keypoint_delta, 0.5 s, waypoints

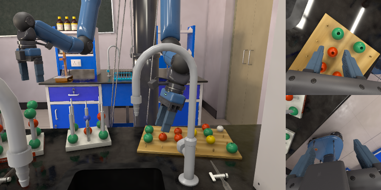R -463 133 846, 0 100 0, -86 0 50, 94. L 66 272 661, -29 95 -9, -29 0 96, 45. Base. Camera 1135, 0 24 97, 100 1 0

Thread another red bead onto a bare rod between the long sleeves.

R500500500 L501537501506499481494499519 B500500500
